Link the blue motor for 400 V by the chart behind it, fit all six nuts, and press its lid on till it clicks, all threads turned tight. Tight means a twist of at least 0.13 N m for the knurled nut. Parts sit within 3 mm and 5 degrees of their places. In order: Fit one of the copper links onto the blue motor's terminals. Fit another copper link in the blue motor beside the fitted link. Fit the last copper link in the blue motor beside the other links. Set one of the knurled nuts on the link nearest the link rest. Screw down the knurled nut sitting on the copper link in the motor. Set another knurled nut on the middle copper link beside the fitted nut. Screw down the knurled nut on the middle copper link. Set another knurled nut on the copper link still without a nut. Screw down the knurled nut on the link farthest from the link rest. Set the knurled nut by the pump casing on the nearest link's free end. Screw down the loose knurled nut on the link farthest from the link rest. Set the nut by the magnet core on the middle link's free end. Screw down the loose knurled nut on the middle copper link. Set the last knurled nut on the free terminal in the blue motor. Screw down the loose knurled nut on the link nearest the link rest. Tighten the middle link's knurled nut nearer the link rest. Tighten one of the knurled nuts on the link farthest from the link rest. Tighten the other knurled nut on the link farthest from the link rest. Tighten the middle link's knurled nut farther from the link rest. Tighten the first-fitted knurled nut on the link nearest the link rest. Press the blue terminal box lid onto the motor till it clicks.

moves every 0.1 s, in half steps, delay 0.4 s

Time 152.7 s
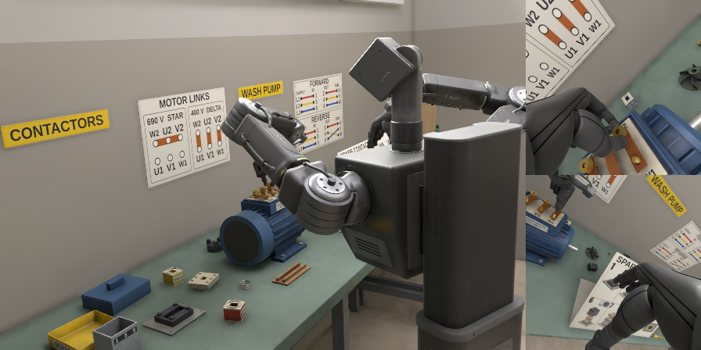C514 R588577621500600500446500584081t513490603i518589604m503590605r489590602l476588586e674552595 L504602635500600500583500443006t512474604i513450605m506462552r492464547l482465543e495543551

L499502496500474500500
L499502496500484502500
hold
Lt506487496
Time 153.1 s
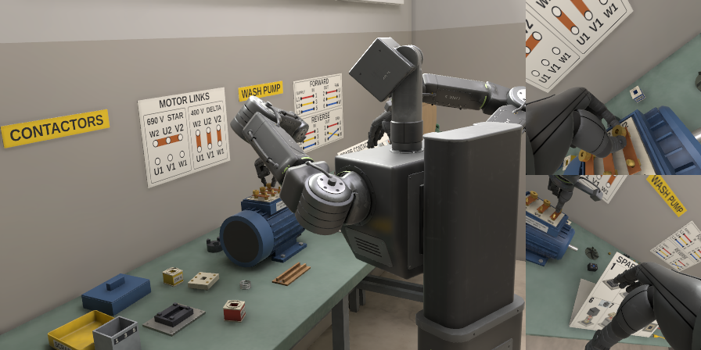C514 R588577622500600500446500584081t513490603i518589604m503590605r489590602l476588586e674552595 L504602635500600500591500459006t511474604i513450605m506462552r492464547l482465543e500543554

hold
hold
L498502498500542498500e457508482
L498502498500584498500
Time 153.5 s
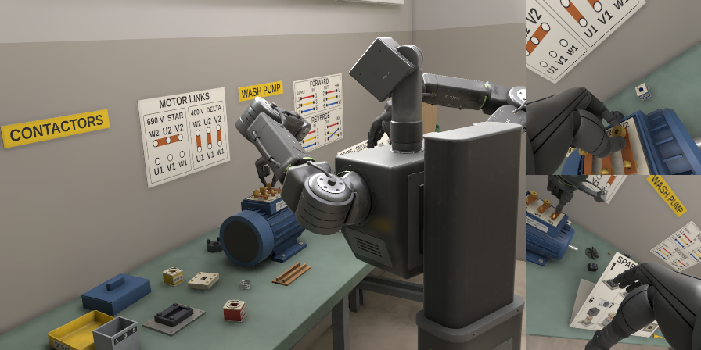C514 R588577621500600500446500584081t513490603i518589604m503590605r489590602l476588586e674552595 L504602635500600500594501466006t510474604i513450605m506462552r492464547l482465543e502544555

L498502498500616498500
L500502498500630500500
L502502498502634500500e409530447
L502500500502634500500t500487496
L502500500502634500500
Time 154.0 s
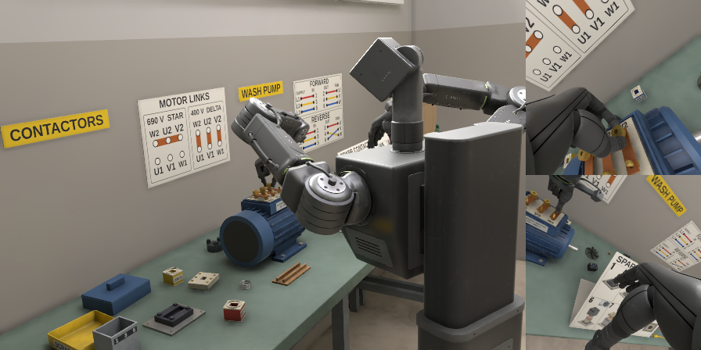C514 R588577621500600500446500584081t513490603i518589604m503590605r489590602l476588586e674552595 L504602635500600499577499436006t514474604i513450605m506462552r492464547l482465543e492545550

L502500498502634500500
L500500498504634499500
L500500498504634497500
L500500498504636497500e527574547
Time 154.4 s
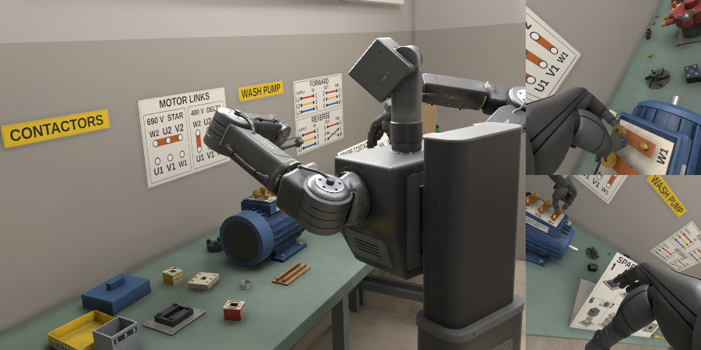C514 R588577621500600500446500584081t513490603i518589604m503590605r489590602l476588586e674552595 L505602635500600498513498401006t515474604i513449605m506462552r492464547l482465543e479551543

L502502498503630495500
L504502497503596495500t498488496
hold
L501500496
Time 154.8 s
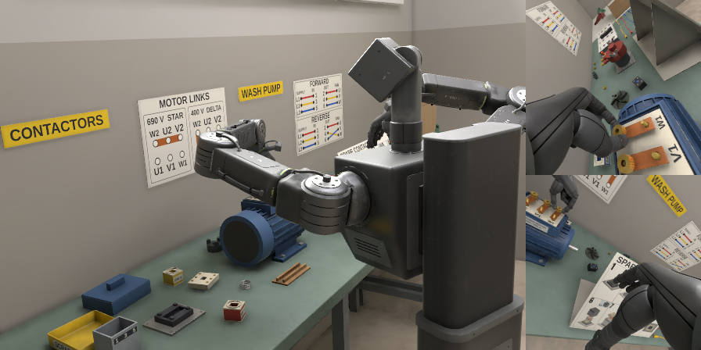C514 R588577621500600500446500584081t513490603i518589604m503590605r489590602l476588586e674552595 L505602635499600498443498418006t515474604i513450605m506462552r492464547l482465543e476564546

hold
hold
hold
L497498496t500493498i501506498
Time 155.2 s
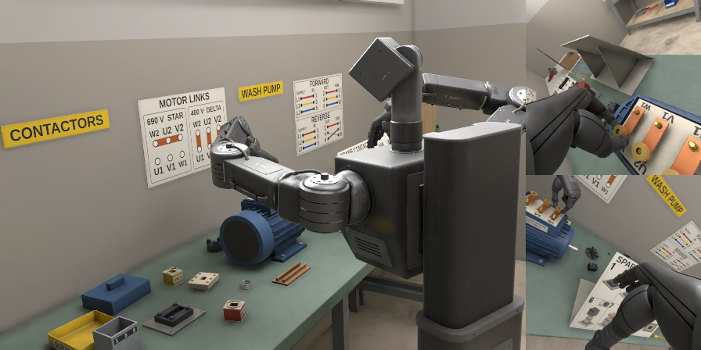C514 R588577621500600500446500584081t513490603i518589604m503590605r489590602l476588586e674552595 L505602635500600500415500448006t514475604i513450605m506462552r492464547l482465543e483568552

L497496496t500499500i500500501
L497496496500502500500t500501500i500499500
L497496496500496500500t500502500i500499500
L497498496500458502500t500502500i500499499e467482470
L497498496500416502500t500503500i500498500
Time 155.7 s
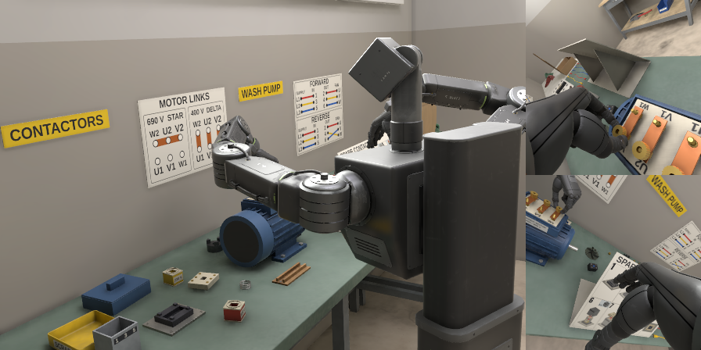C514 R588577621500600500446500584081t513490603i518589604m503590605r489590602l476588586e674552595 L505602635500600500414500449007t514475604i513449606m506462552r492464547l482465543e483568552

L499498494502382500500i500497500
L501498492504368497500t500501500e467420444
L503498493504364497500i500497500m500500502r500501501l500500501e503402465
L503498495504364497500m500501505r500501504l501502502
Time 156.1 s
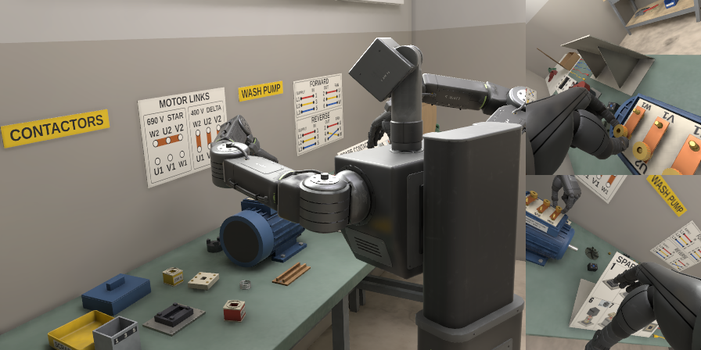C514 R588577622500600500446500584081t513490603i518589604m503590605r489590602l476588586e674552595 L504602636499600499425498434011t514477604i513447606m506462552r492464547l482465543e479566549

L502498498502362498500t499500500r500501503l500501503
L500496498502362500500m500500505r500501506
L498496498502360500500r500501504l500501505
L498496498502360502500m499499503r500501504
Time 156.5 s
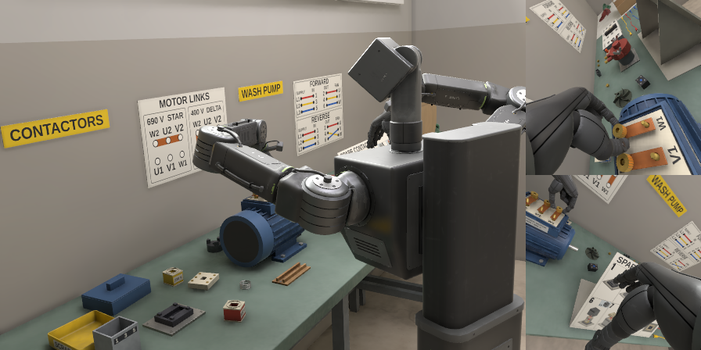C514 R588577621500600500446500584081t513490603i518589604m503590605r489590602l476588586e674552595 L505602635499600499491499400013t514479604i513444606m506462554r492465548l482466543e477552542

L500496498502358502500
L501498496500366502500m500500502e619504569
L503498495500402502500e603502551
hold
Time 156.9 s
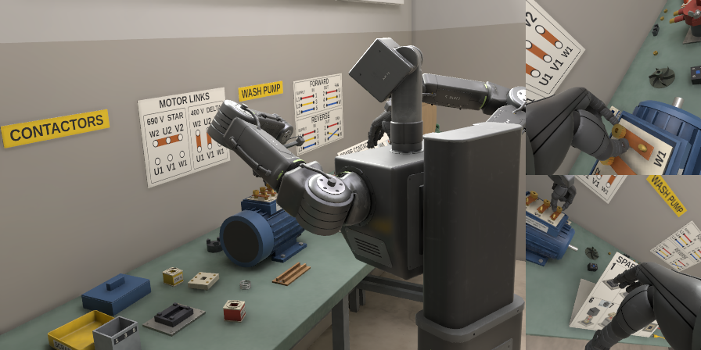C514 R588577621500600500446500584081t513490603i518589604m503590605r489590602l476588586e674552595 L504602635501600499570499429014t513479604i513443606m505462560r492466554l482468549e490543547

Lm500500501l500500501
hold
Lm500501501
hold
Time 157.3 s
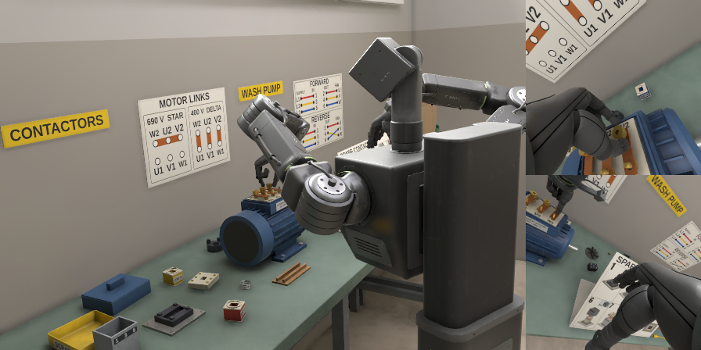C514 R588577622500600500446500584081t513490603i518589604m503590605r489590602l476588586e674552595 L504602635500600500596500472014t513479604i513443606m506463561r492467555l482468549e505542556

hold
L503500495t500497500i500504500
Lt500495500i500506500
Li500506500
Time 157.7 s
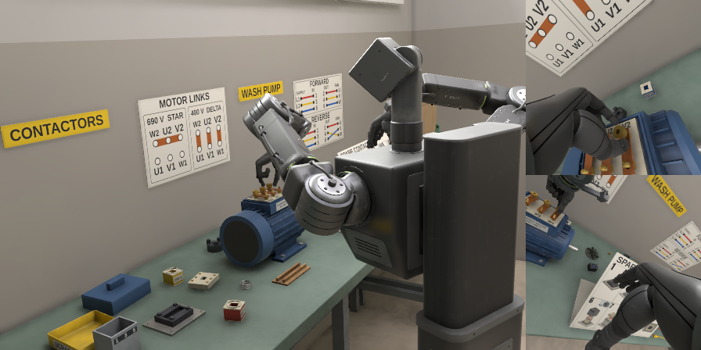C514 R588577621500600500446500584081t513490603i518589604m503590605r489590602l476588586e674552595 L505602635500600500597500474013t513479604i513443606m506463562r492467555l482468550e506542556

L499500496500508500500t500496500i500502499
L500500498500546500500t500496500e453500481
L500500498500586500500t500498499i501507498
L499498496500618500500t500494498i501512497m500500499r500499499l500499498
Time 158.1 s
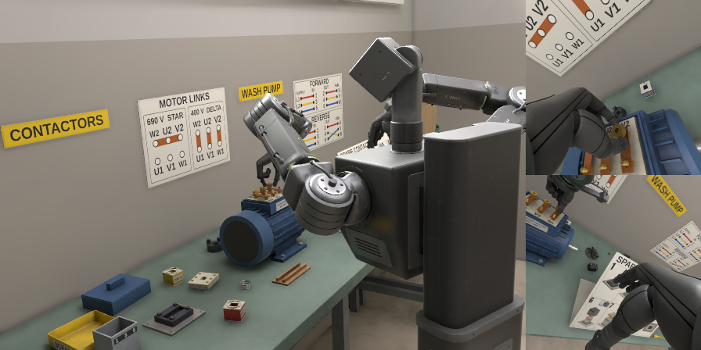C514 R588577621500600500446500584081t513490603i518589604m503590605r489590602l476588586e674552595 L505602635500600500597500474008t513475604i513446606m506464562r492467555l482468550e506542556

L499498496502632500500t500489496i502516495m500500497r500500497l501500498
L501496496502638498500t500488496l501500498
L501496496502640498500m500500497r500500498l501500498
L499496496502640500500m500500497r500500498l501500498
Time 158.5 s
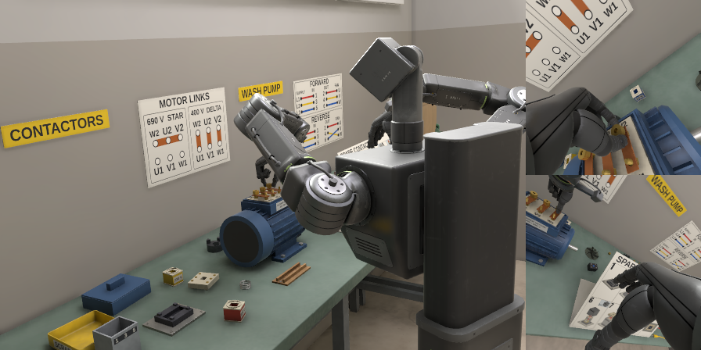C514 R588577621500600500446500584081t513490603i518589604m503590605r489590602l476588586e674552595 L505602635500600499575499434006t513474604i513448605m506464562r492466554l482467549e496542551

L499496496504640499500r500500498
L498496498504640499500m500500497r500500498l500500498
L498496498502638498500
L498498498502640498500m500500497r500500498l500500498e530576552
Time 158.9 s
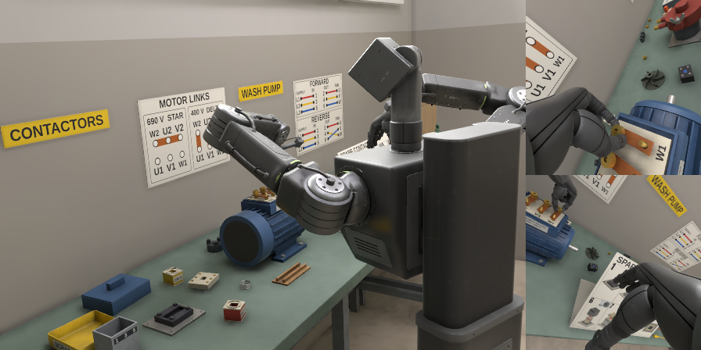C514 R588577622500600500446500584081t513490603i518589604m503590605r489590602l476588586e674552595 L505602635499600498506498400005t513473604i513448605m506463558r492466552l483467547e480548543

L500498498503634495500
L501498496503598495500
L501498496i502513496m500499499r499499499l500499499
L501498496502522500500
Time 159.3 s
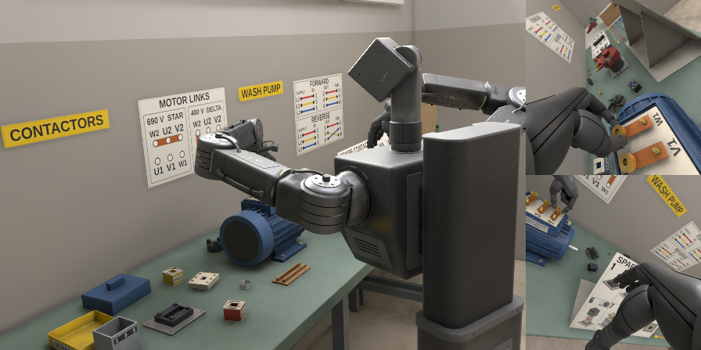C514 R588577621500600500446500584081t513490603i518589604m503590605r489590602l476588586e674552595 L505602635499600498434498425005t514474604i513449605m506463555r492466549l483467545e476563545

hold
hold
Lm500500499r500499499l500499499
hold
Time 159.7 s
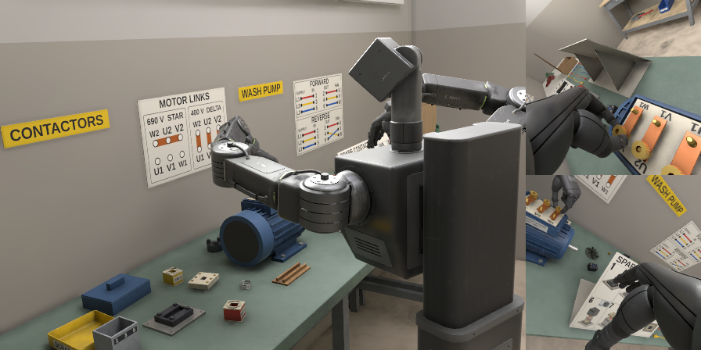C514 R588577622500600500446500584081t513490603i518589604m503590605r489590602l476588586e674552595 L505602635501600500413501450006t514474604i513449605m506462553r492466548l482466544e483568552

hold
L499496496
L497496496
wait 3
Lt499494498i501507498
L497498496500494500500t500501500i500501500
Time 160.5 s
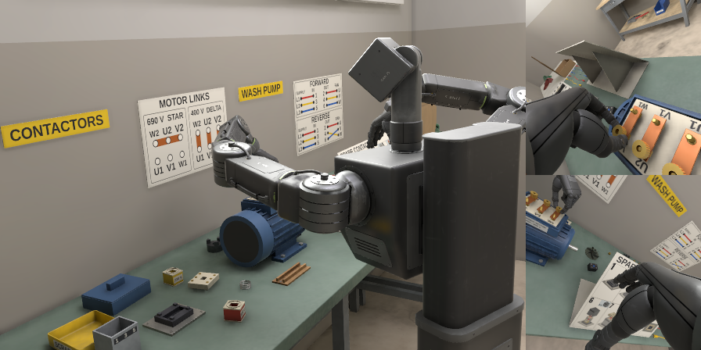C514 R588577622500600500446500584081t513490603i518589604m503590605r489590602l476588586e674552595 L505602635500600500413500451006t514474604i513449606m506462552r492465547l482465543e484567553

L497498496500456500500i500499500e468482472
L497498496500414502500t500502500i500499500
L499498494500382500500t500502500i500498500
L501498492502368498500t500503500i500498500
L503498493504362497500t500502500i500497499e505400465
L503498495504362497500t500501500
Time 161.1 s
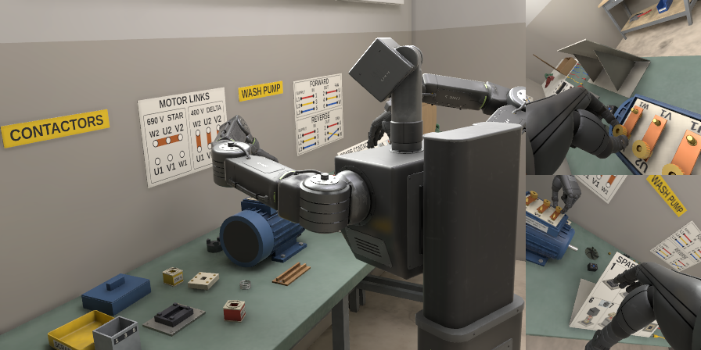C514 R588577622500600500446500584081t513490603i518589604m503590605r489590602l476588586e674552595 L504602635499600499424499435009t514476604i513447606m506462552r492465547l482465543e480565549

L501498496504362497500
L502498498502360500500i500498500m500501504r500501503l500500502e573438532
L500498498502360500500t499500500m500501505l500501503
L498496498502358502500m500500505r500502504l500501505
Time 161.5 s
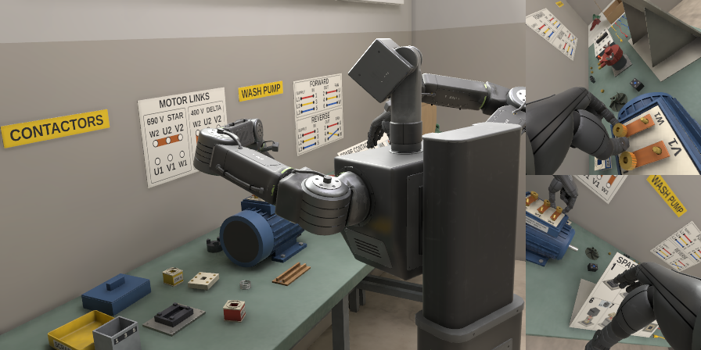C514 R588577621500600500446500584081t513490603i518589604m503590605r489590602l476588586e674552595 L504602635499600499490499401012t514478604i513444605m506462552r492465547l482465543e478550541

L500498498502358502500m499500505r500500505
L501498496500366502500m499500505r500500504e619506569
L503498495500404502500i500501500l500500501
L503496495500446502500i500501500m500500502r500500502l500500501
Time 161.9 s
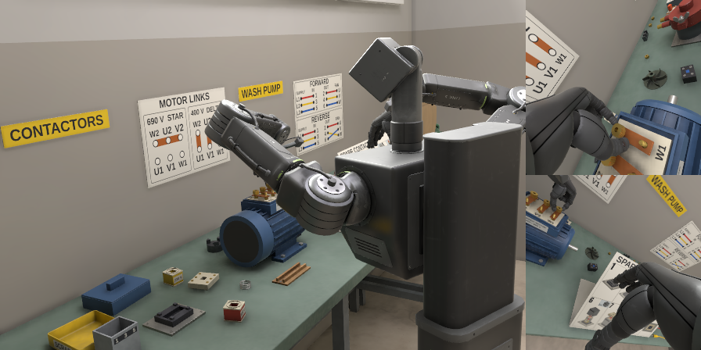C514 R588577621500600500446500584081t513490603i518589604m503590605r489590602l476588586e674552595 L505602635501600499563499422013t513478604i513442605m506463557r492466550l482466546e490542547

Lm500500501
hold
Ll501501501
hold
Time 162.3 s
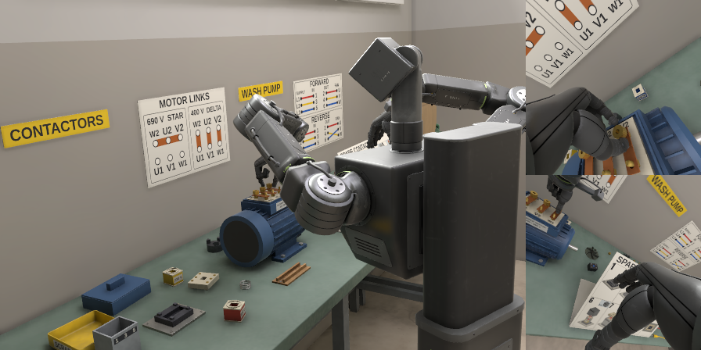C514 R588577622500600500446500584081t513490603i518589604m503590605r489590602l476588586e674552595 L504602635500600500595500469013t513478604i513442605m505464561r492466554l482466548e504543556

hold
hold
L501500496
hold
